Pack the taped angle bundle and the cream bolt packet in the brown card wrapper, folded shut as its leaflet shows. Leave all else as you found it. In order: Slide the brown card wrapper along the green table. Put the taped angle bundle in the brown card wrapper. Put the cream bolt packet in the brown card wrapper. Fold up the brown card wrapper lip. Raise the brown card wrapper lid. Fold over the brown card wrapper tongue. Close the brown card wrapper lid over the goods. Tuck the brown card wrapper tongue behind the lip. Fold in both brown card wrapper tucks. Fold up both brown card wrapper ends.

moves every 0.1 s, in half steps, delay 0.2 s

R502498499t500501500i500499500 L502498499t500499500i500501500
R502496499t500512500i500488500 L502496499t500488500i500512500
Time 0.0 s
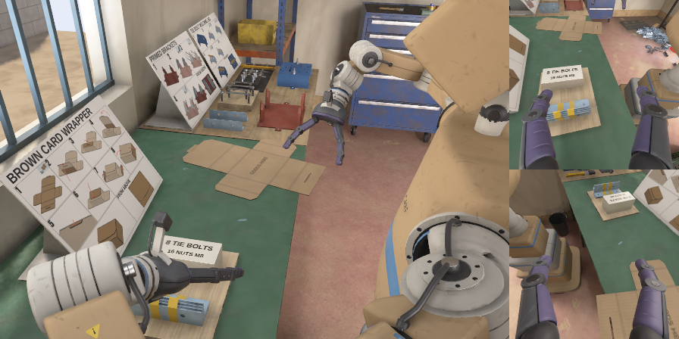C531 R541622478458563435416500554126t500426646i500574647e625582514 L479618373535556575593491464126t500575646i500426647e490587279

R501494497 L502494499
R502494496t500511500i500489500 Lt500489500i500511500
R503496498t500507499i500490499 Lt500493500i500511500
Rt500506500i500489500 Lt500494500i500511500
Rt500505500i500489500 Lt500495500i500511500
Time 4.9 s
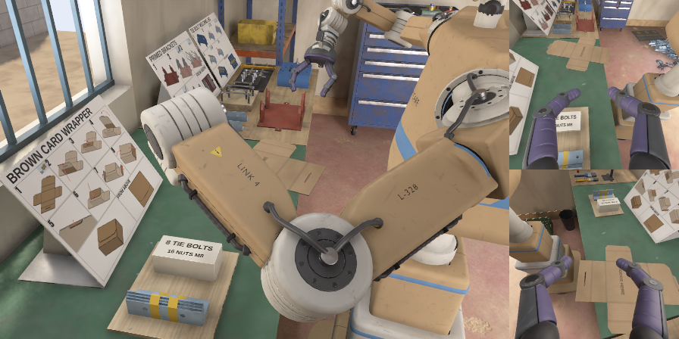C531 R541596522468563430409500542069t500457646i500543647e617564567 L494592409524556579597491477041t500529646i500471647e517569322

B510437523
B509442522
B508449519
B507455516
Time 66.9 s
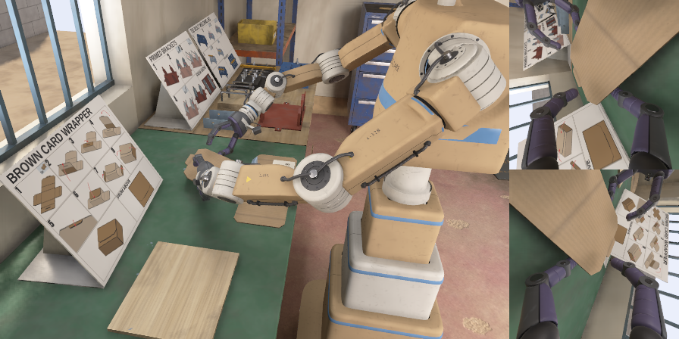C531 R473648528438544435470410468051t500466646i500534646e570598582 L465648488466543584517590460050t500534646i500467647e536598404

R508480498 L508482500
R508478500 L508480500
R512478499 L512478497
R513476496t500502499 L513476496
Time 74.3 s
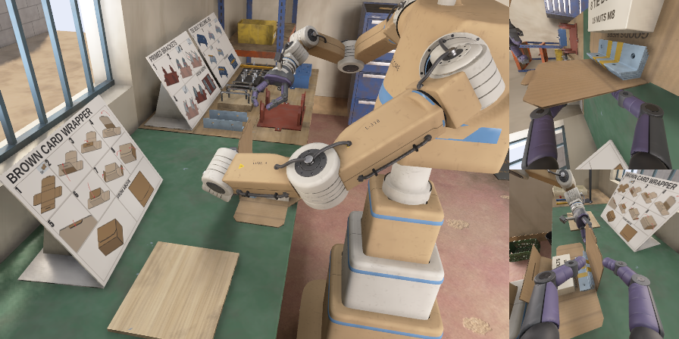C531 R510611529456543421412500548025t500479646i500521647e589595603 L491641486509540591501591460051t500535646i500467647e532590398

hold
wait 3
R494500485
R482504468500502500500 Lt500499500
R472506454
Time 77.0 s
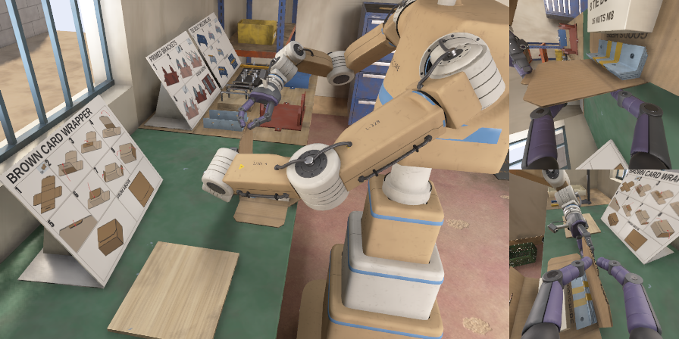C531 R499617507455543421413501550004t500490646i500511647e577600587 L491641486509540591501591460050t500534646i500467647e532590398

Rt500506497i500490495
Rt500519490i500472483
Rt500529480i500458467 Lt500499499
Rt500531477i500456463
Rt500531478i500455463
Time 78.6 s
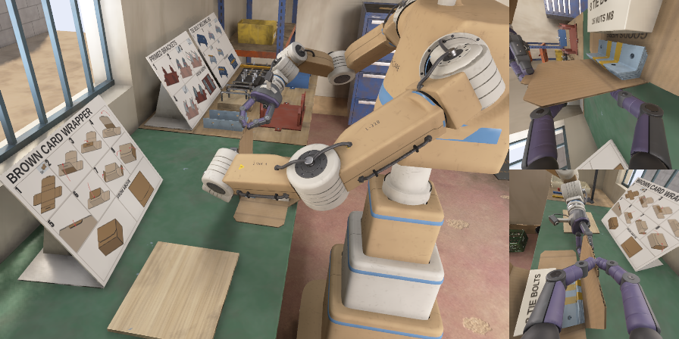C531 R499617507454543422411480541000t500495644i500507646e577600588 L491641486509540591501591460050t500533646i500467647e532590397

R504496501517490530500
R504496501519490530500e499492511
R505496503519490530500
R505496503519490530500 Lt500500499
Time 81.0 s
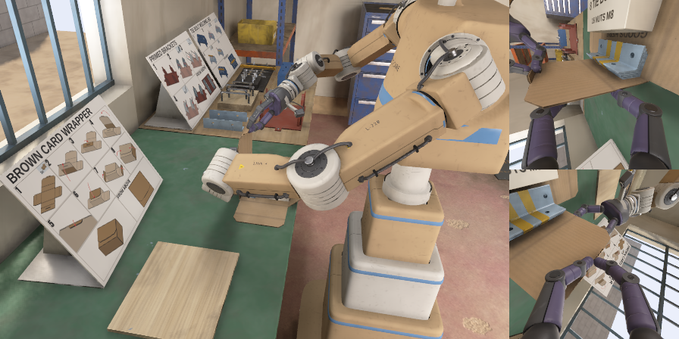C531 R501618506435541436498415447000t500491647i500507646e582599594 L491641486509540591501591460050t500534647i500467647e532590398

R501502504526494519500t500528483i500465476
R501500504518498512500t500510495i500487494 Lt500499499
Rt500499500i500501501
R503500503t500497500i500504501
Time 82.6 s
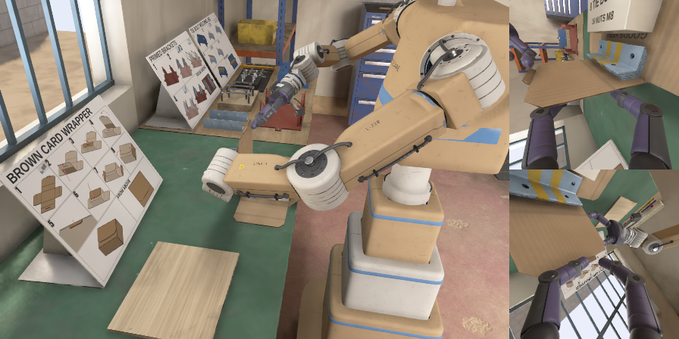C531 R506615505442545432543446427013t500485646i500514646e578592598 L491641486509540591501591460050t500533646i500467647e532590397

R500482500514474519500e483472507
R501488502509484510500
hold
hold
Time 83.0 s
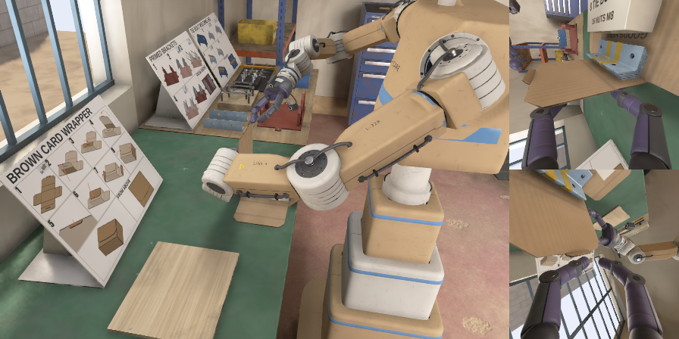C531 R506612505448545428561461431012t500485646i500514646e575587600 L491641486509540591501591459050t500534646i500467647e532590397

hold
R494498502507488509500
R485498504513478517500 Lt500501500
R479498506514474521500
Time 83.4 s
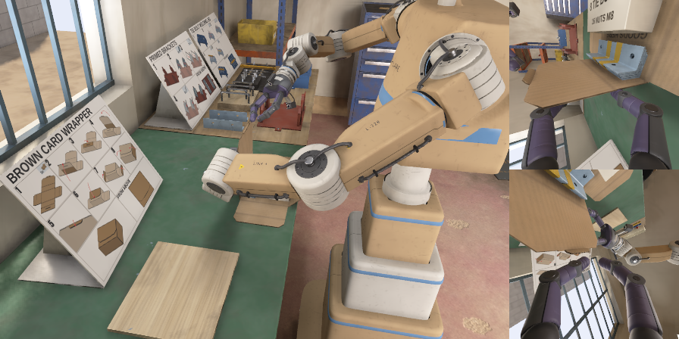C531 R506611505450546426565464433012t500485646i500514646e575586600 L491641486509540591501591459050t500533646i500467647e532590397

R478500504514472519500
R478500504514472519500
R476500505514474521500 Lt500499500
R479500506514474519500
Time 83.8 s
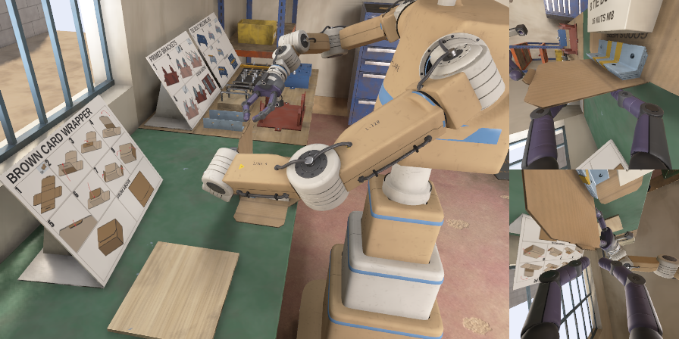C531 R502611506457547423579478443012t500485646i500514646e570582599 L491641486509540591501591459050t500534646i500467647e532590397

R483498505511476518500
R490498503
R498498501501496504500
hold
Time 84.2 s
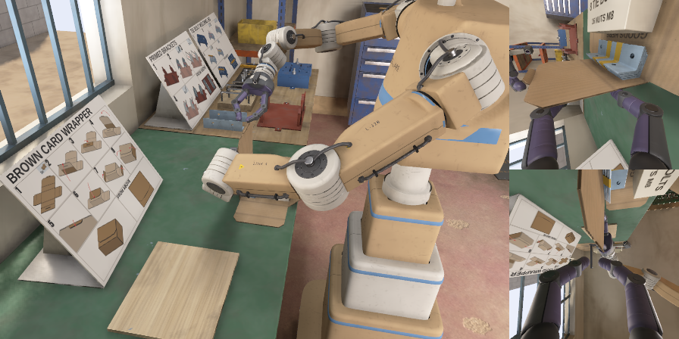C531 R497612507466549420591496459012t500485646i500514646e565577596 L491641486509540591501591459050t500533646i500467647e532590397

hold
hold
R504504499499502498500
R504512501499502496500
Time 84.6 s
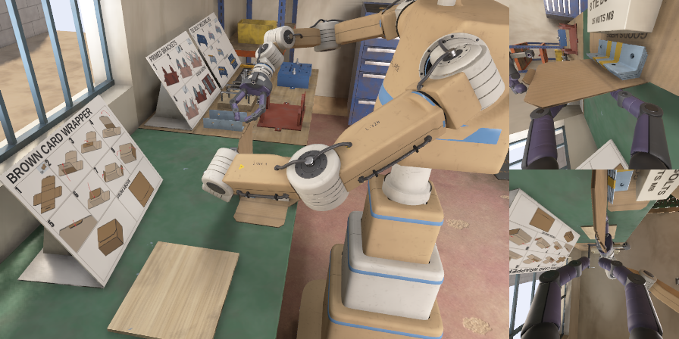C531 R496612507468549419593499463012t500485646i500514646e565576595 L491641486509540591501591459050t500533646i500467647e532590397

R504516501499502496500
R504516499499502496500
R508512498 Lt500500501
R512514499
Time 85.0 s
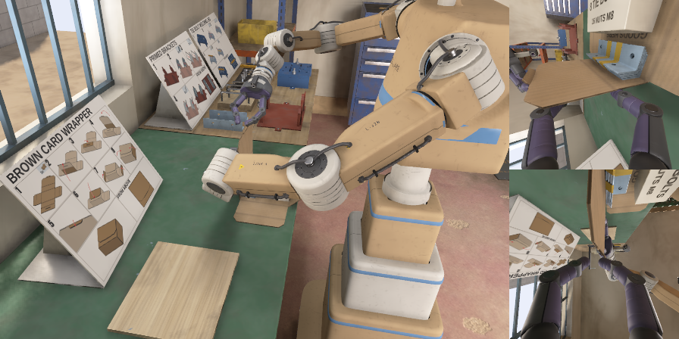C531 R496615507468549419592497461012t500485646i500514646e565578595 L491641486509540591501591459050t500533646i500467647e532590397

R512516499i500501501
R510520499
Lt500500499
Rt500504500i500498502
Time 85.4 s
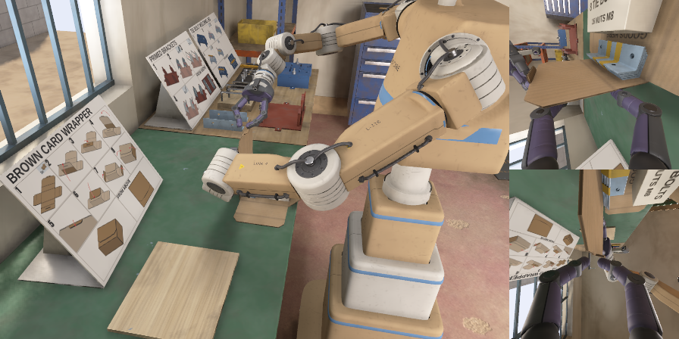C531 R497617507468549419592496461011t500485646i500512645e566579595 L491641486509540591501591459050t500534647i500467647e532590397

R506512500
R505504496t500504500i500501500
R505504496t500504500
R505504496t500504500i500503500
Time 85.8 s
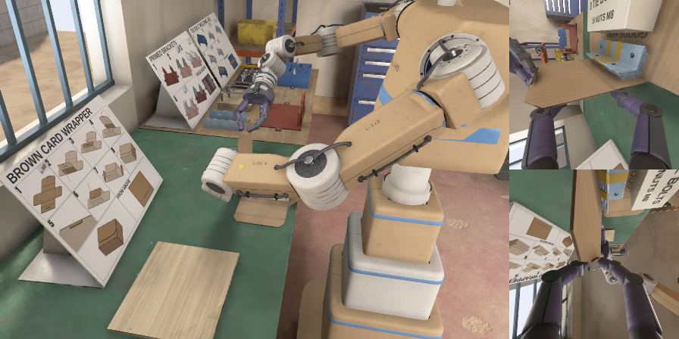C531 R498619507468549419592496461007t500488646i500512647e566580595 L491641486509540591501591459050t500534646i500467647e532590398

Rt500505500
R503502497t500505497i500490496
R503502497t500517490i500471485
Rt500527481i500457470
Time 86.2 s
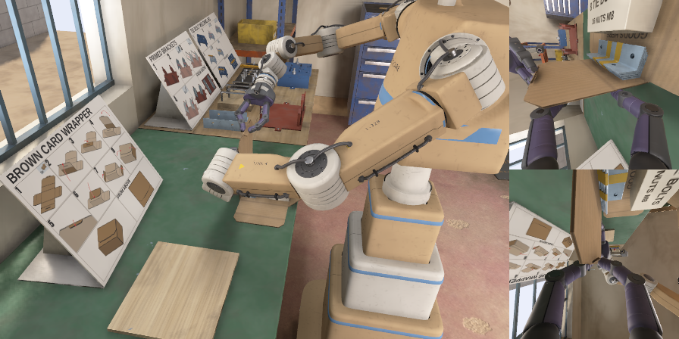C531 R498619506468549419592496461005t500492646i500514646e566581595 L491641486509540591501591459050t500534646i500467647e532590397

Rt500530479i500456467
Rt500529480i500460469
Rt500524485i500466477
L503496497499500498500t500494500i500506500
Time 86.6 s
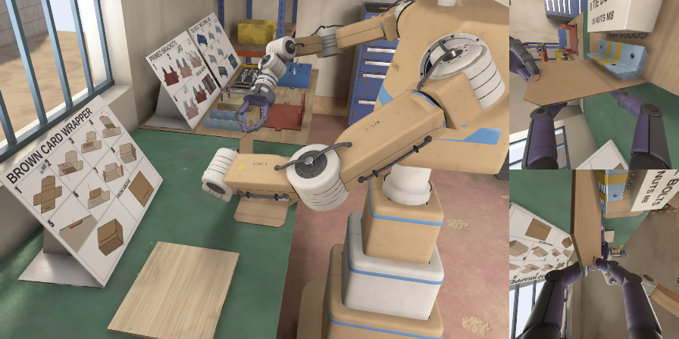C531 R498620506468550419592496461000t500495644i500508644e566581595 L491641486509540591501591460050t500534646i500467647e532590397

Rt500527482i500462472 L501494487499496488500t500488500i500512500
Rt500528481i500460470 L498490478498490478500t500488500i500512500
L498488471498486471500t500488500i500512500
L497490470497484470500t500491497i500513496
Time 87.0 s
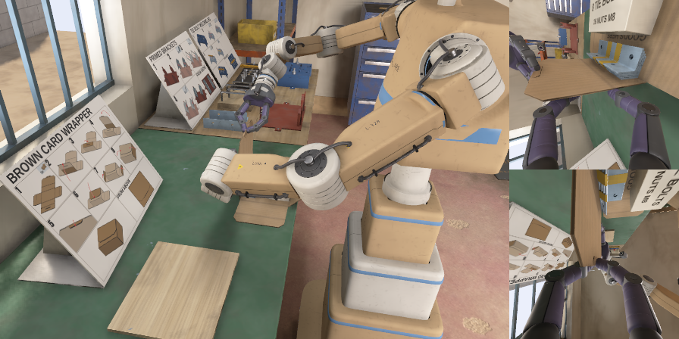C531 R498620506468550419592496461000t500495644i500508644e566581595 L491641485510540591505591459041t500529646i500471647e531590397

L497488476497486470500t500480491i500530486
R502498501 L501488483497486468500t500470484i500542474
L504488491497484468500t500504503i500494504
L507488494497484470500i500485507
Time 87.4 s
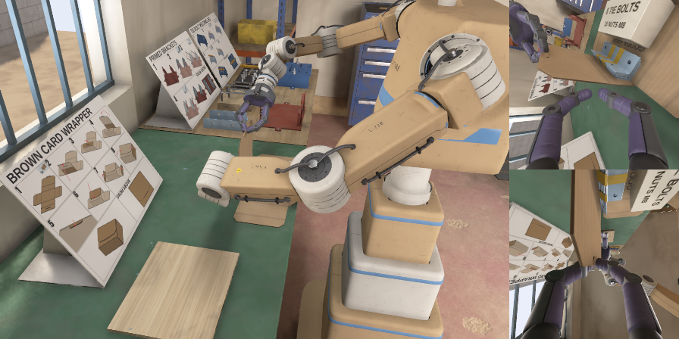C531 R498620506468550419592496461000t500495644i500508644e566581595 L489638478509540591533585459000t500509641i500495640e532589394

L509488495499486469500
L508486498499486469500i500491503
R502500501 L508486498497486468500
L508486498497486470500i500499500
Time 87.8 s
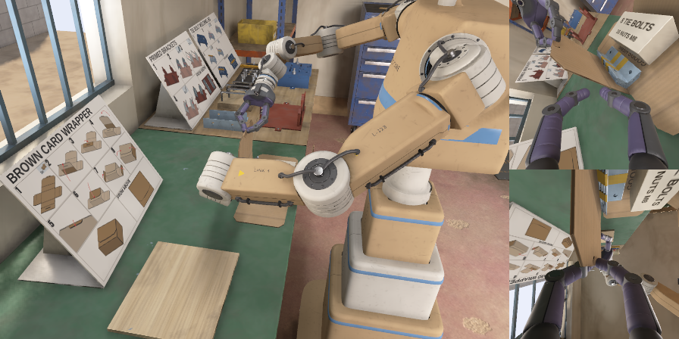C531 R498620506468550419592496461000t500495644i500508644e566581595 L490636477508540591557573463016t500517646i500484646e533590393

L508486498499484469500
L508488498497484468500
L508488498497486468500
L508488498499486469500
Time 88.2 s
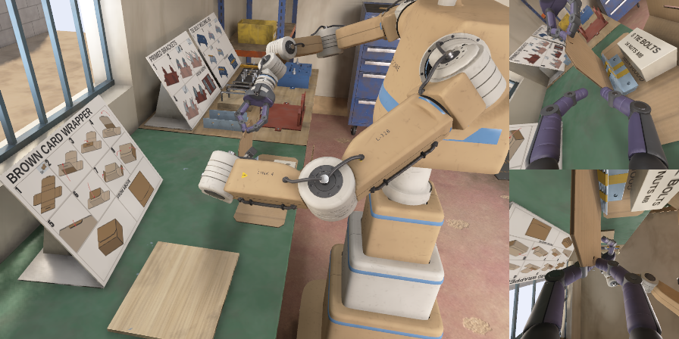C531 R498620506468550419592496461000t500495644i500508644e566581595 L491634476507540591575559469018t500518646i500483646e535592391

L508488500499486469500
R504500501 L507488502497486470500
L507490510497486470500
Rt500522487i500468480 L507492519499484469500
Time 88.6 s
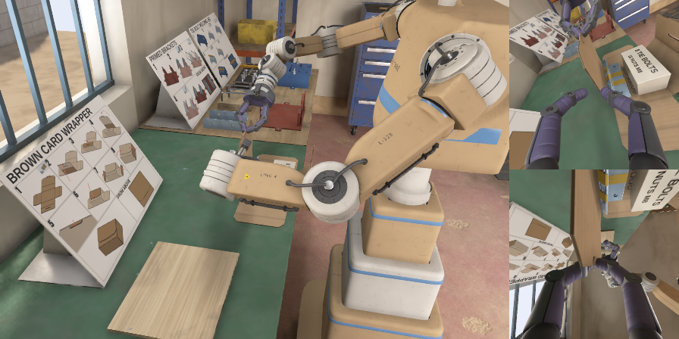C531 R498620506468550419592496461000t500495644i500508644e566581595 L492632475507540591591535478018t500518646i500483646e536594391

R502498501t500508496i500488495 L509494524499484469500
R504496501t500499500i500501500 L509494524497486470500t500495500i500504501
R504494501t500497500i500503500 L507494523498486471500
R502492501t500496500i500504500 L506496519499488473500t500495500i500504500
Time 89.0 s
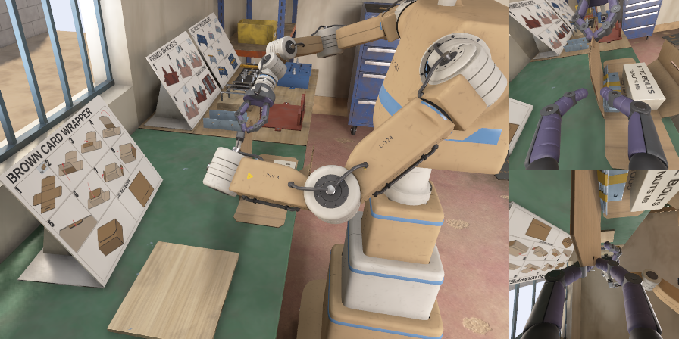C531 R498620506468550419592496461000t500494644i500508645e566581595 L493631479506540591599511489018t500518646i500483646e538596393

R504494499t500487500i500512501 L506496513499492484500t500495500i500506500
R506496498t500485500i500514501 Lt500495500i500506500
R506496498t500485501i500513502 Lt500495500
Rt500494501i500504501 Lt500495500i500501499
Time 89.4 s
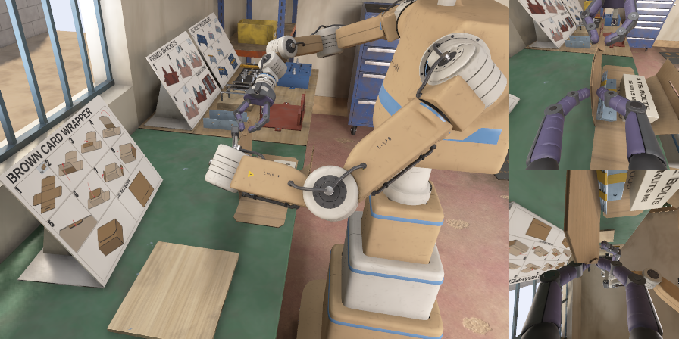C531 R499619506468550419592496461015t500484645i500516645e566581595 L493631483505541591600495496007t500511646i500488647e538598395

R504496501t500501501 Lt500496498i500508496
R506496500i500498500 Lt500487492i500524487
Lt500476483i500540473
R506496500i500499500 L504496499t500470478i500545464
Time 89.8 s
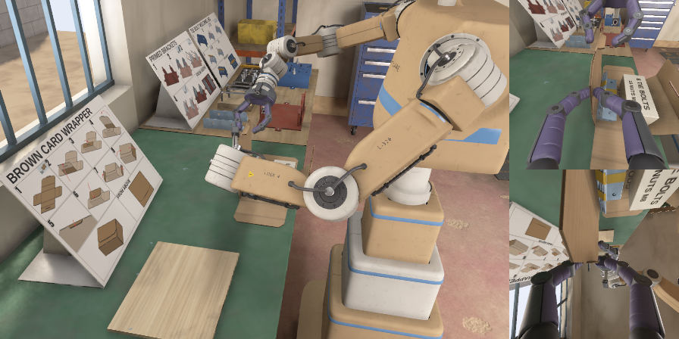C531 R499619506468550419592496461032t500475646i500524646e567581595 L493631483505541591600495496001t500506646i500489647e538598395

R512488511 Lt500471479i500544465
R517482524 Lt500472480
R521478531
R526476534
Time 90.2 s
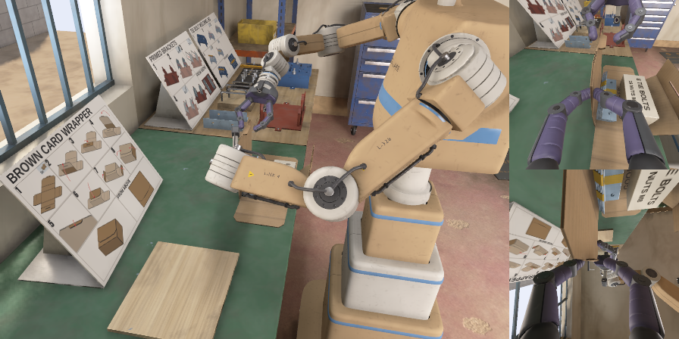C531 R501618508468550419592496461028t500477646i500522646e568581597 L494631483505541591600495496000t500504644i500492646e538598395

R544486537495502504500
R563502538491506505500
R578514540487508506500
R588522539484508509500
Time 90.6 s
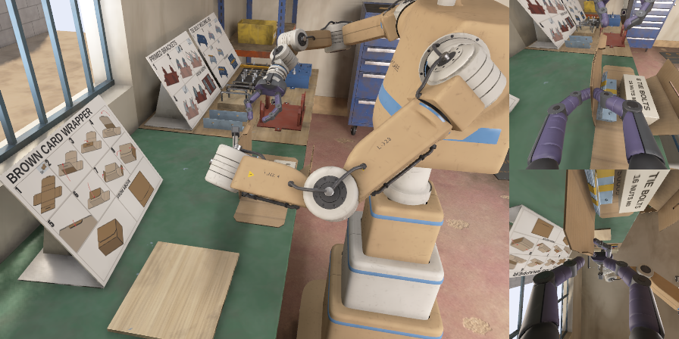C531 R506615515467549419592496460028t500477646i500522646e575579604 L494631483505541591600495496000t500505644i500492646e538598395

R593524540482508511500
R594528538482510511500
R591532534484510511500e598486528
R589538528486508510500
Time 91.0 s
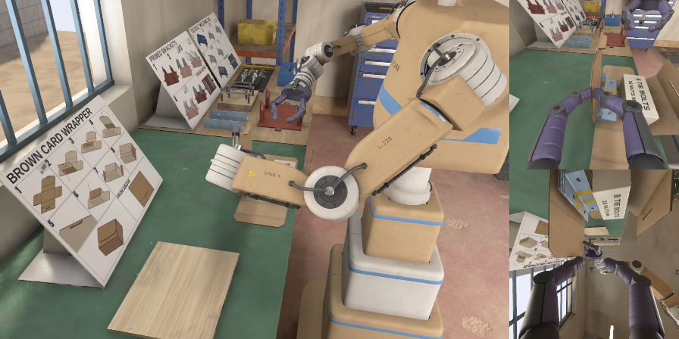C531 R525619523459538417589498454028t500477646i500522646e598583615 L494631483505541591600496496000t500505644i500492646e538598395

R576554510490506507500
R564570490
R550574477
R539572476498500501500
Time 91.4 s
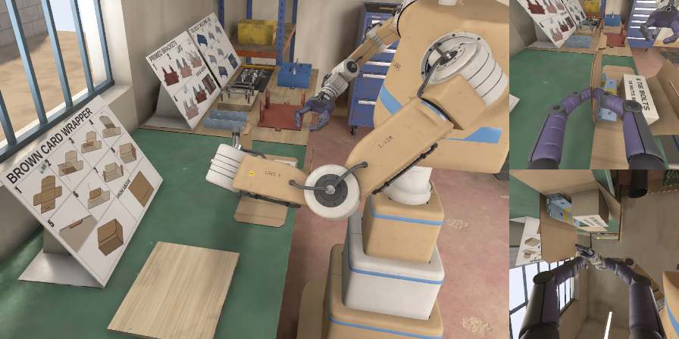C531 R543628529451527417586499449028t500477646i500522646e616581619 L494631483505541591600496496000t500505644i500492646e538597396

R520542484
R509514493
hold
hold
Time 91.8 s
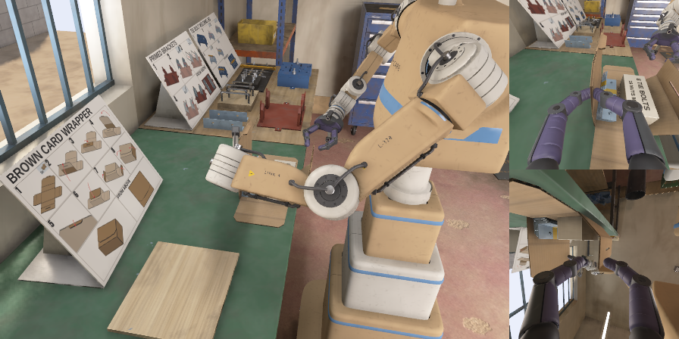C531 R551642525451525417586499449028t500477646i500522646e619589615 L494631483505541591600496496000t500505644i500492646e538597396

hold
hold
R499496498
hold
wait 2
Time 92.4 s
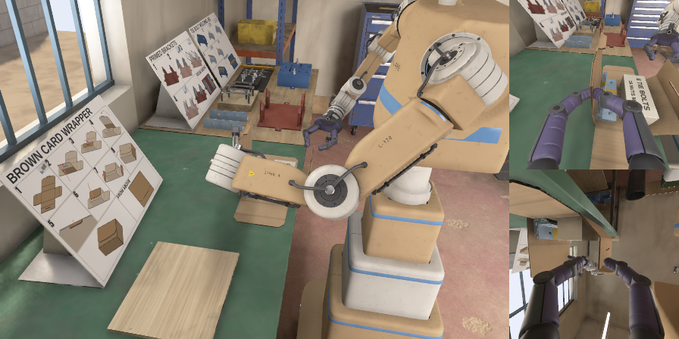C531 R551642525451526417586499449028t500477646i500522646e619589615 L494631483505541591600496496000t500505644i500492646e538597396

R500514492
R501530487
R502522491
hold
hold
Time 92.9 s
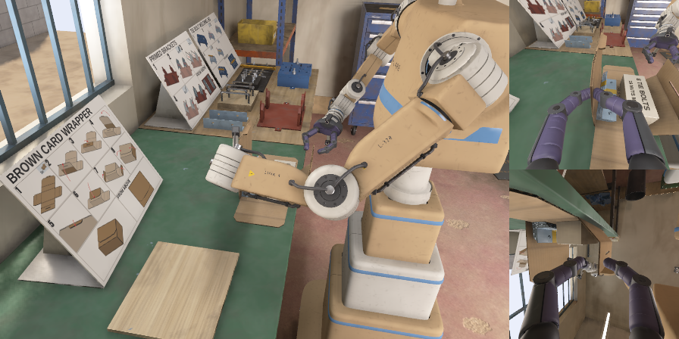C531 R550645523451525417586498449028t500477646i500522646e618592613 L494631483505541591600496496000t500505644i500492646e538597396

hold
Lt500473481i500544464
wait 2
R501498487
R498498478
R496496472
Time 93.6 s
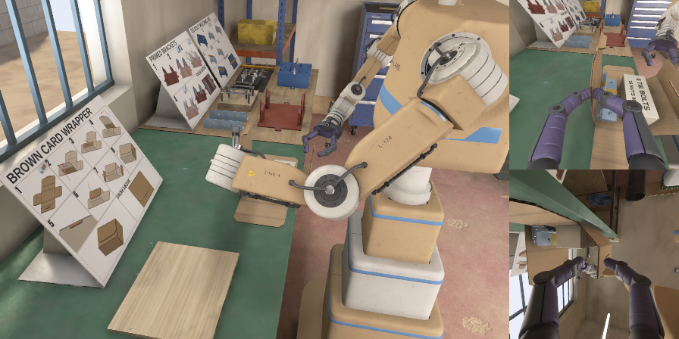C531 R550646523451526417586499449028t500477646i500522646e618593612 L494631483505541591600496496000t500505644i500492646e538597396

R496496472
R498498471
R499498475
R500496485
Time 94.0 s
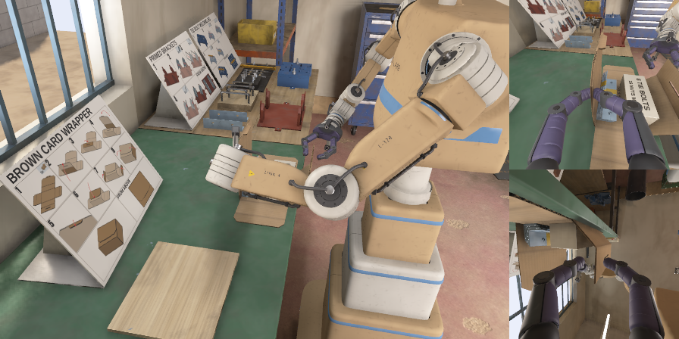C531 R549646518451525417586499449028t500477646i500522646e616596610 L494631483505541591600496496000t500505644i500492646e538597396

R500498494
hold
R502498499t500505500i500496500
hold
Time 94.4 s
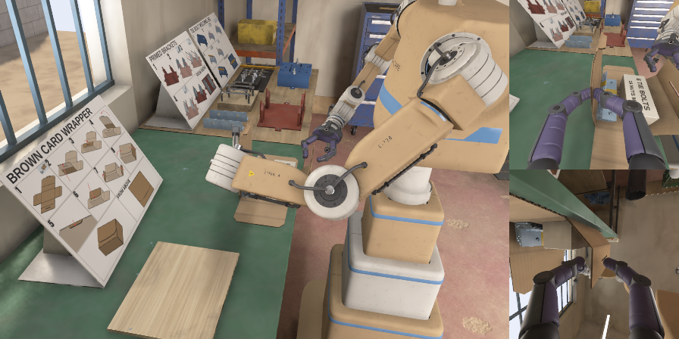C531 R549646515451526417586499449028t500477646i500522646e615598609 L494631483505541591600496496000t500505644i500492646e538597396

Rt500505500i500496500
Rt500505500i500496500
Rt500505500i500496500
Rt500505500i500496500
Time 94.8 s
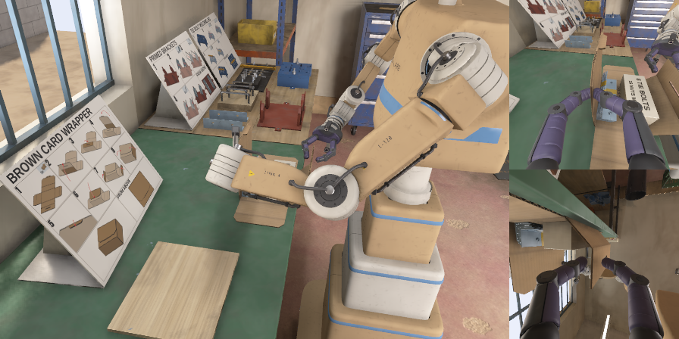C531 R549646515451526417586499449020t500482646i500519646e615598609 L494631483505541591600496496000t500505644i500492646e538597396

Rt500505500i500496500
Rt500505500i500496500
Rt500505500i500496500
Rt500505500i500495500
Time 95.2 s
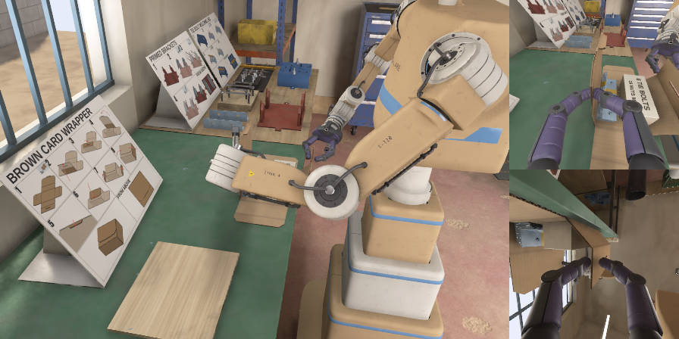C531 R549646515451526417586499449010t500488646i500514646e615597609 L494631483505541591600496496000t500505644i500492646e538597396

Rt500505500i500495500
Rt500501500i500499500
Rt500512493i500482490
Rt500524484i500465477
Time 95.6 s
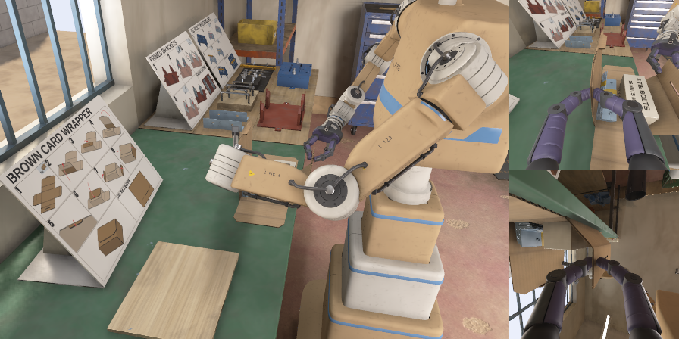C531 R549646515451526417586499449001t500493647i500511647e615597609 L494631483505541591600496496000t500505644i500492646e538597396

Rt500532476i500455464
Rt500531478i500457466
hold
hold
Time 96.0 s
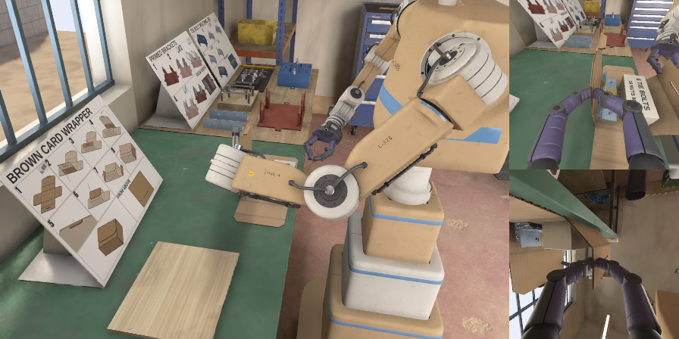C531 R549646514451526417586499449000t500495645i500509645e615598609 L494631483505541591600496496000t500505644i500492646e538597396

R498496501495506489500 L507496496501506510500
R496494501487508477500 L511498495502510520500
R494494502483510471500 L513498496503512526500
R494494502483510470500 L513498496504512528500
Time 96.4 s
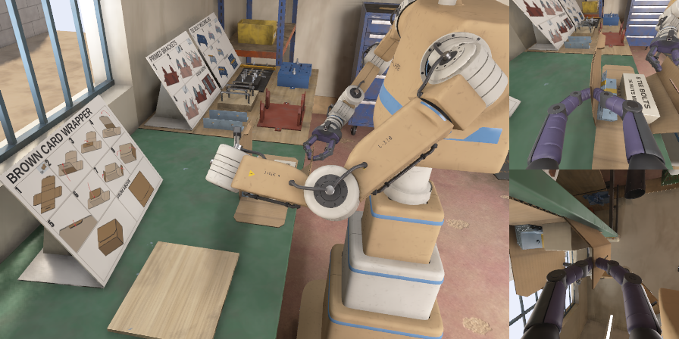C531 R548646515451526417585495448000t500495645i500509645e615598609 L494631483506541591600499495000t500505644i500492646e538597395

R494494502483512470500 L515500496502512529500
R492492502481512470500 L513500496502512529500
R492492502480512468500 L513500496503512530500
R490494503483512470500 L515500496502512529500t500473482i500544463
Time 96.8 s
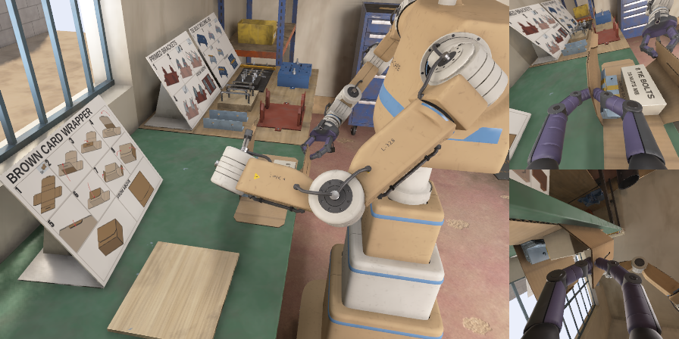C531 R546646515451526417577467445000t500494645i500509645e615598608 L497631483505539592596522485000t500505644i500492646e540598393

R490494503482512468500 L515500496502514529500
R490494503480512468500 L513500496504514528500
R490494503480512468500 L513502496504512530500
R488494503483512470500 L513504496504512530500
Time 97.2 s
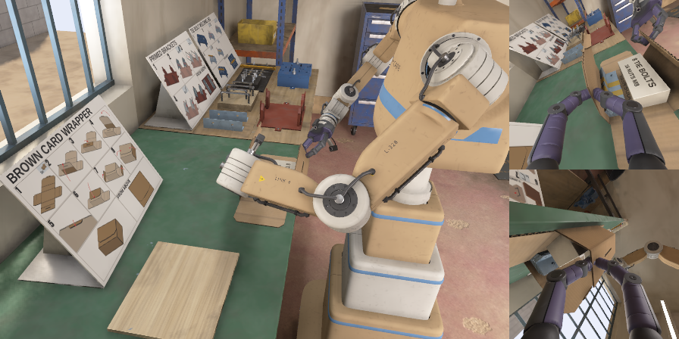C531 R543645515452526416562443446000t500494646i500509645e614598608 L499632482506538592587543477000t500505644i500492645e542599390

R488496503483512470500e492500500 L515506496504512530500
R489496505480512468500 L515508496504512528500
R487498506480514468500 L515508496504512528500
R485498506483514470500 L513510496504512530500
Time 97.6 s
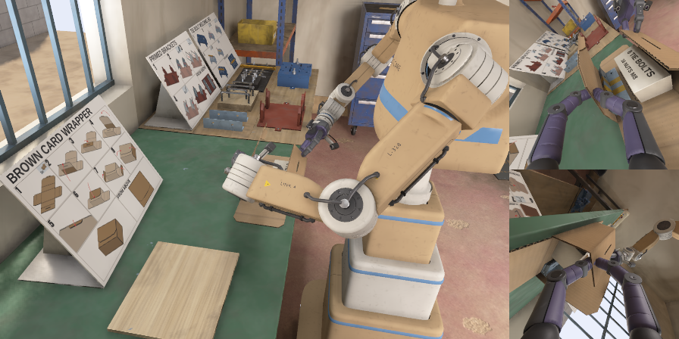C531 R540645516452526416544424452000t500494645i500509645e612599607 L502633481505536593573562472000t500505644i500492645e544600388

R487498506482514468500 L513510496503512530500
R487500506482512468500 L513510496503510530500
R487500506482512468500 L512512497504510530500
R489502505483514470500 L512514497504510530500
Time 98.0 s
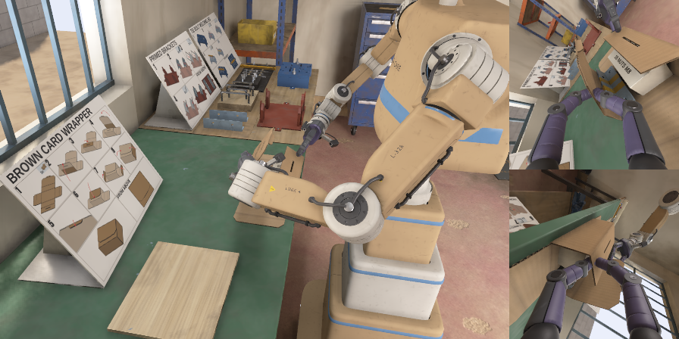C531 R537646516452526416520410461000t500494645i500509645e611600606 L504634481506534594555577469000t500505644i500492645e545601386

R489504505483514470500 L512516497504510530500
R489504505482512468500 L512516497504512530500
R491504505483510470500 L510516497504510530500
R491504505486510473500 L510516497504510530500
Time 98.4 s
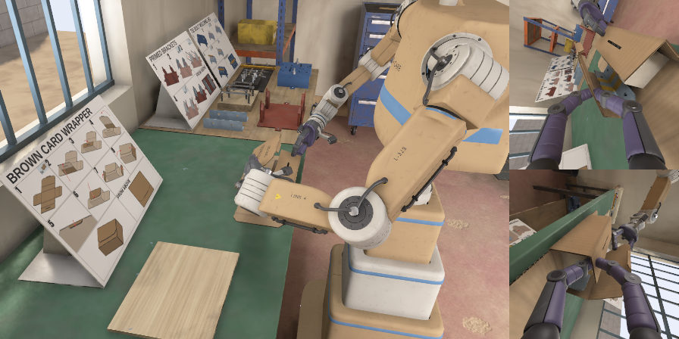C531 R535647517451525417499404471000t500495645i500508645e610602605 L507637480505531595537588469000t500506645i500492646e548602384

R497502503493506483500 L510518497504510530500
R501500504498504494500 L508520498504510530500
L506520498504510528500
L506518498505508524500
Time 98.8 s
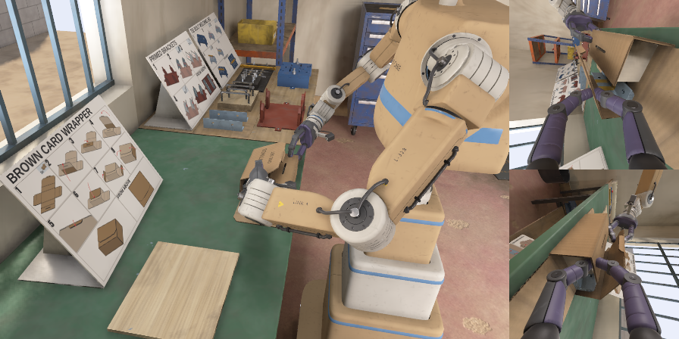C531 R533648517451525416481404482000t500495645i500508645e609603603 L509641480506527596512595472000t500506645i500492646e549602384

L504510499502504516500
hold
hold
hold
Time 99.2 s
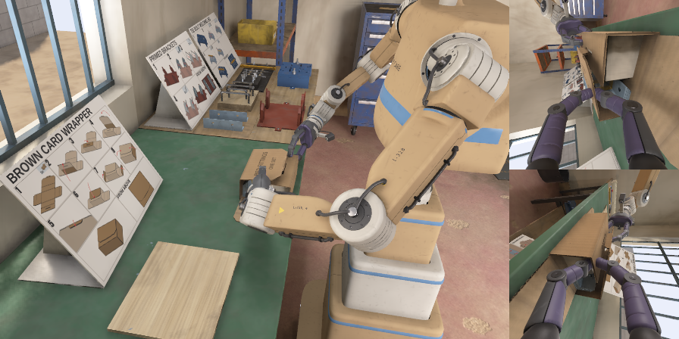C531 R532648517451525417480404482000t500495645i500508645e610603603 L509645480506525597497597475000t500506645i500493645e549603384

hold
L502500499
L502502499
L502504499
R503500503 L502504499
L500504500
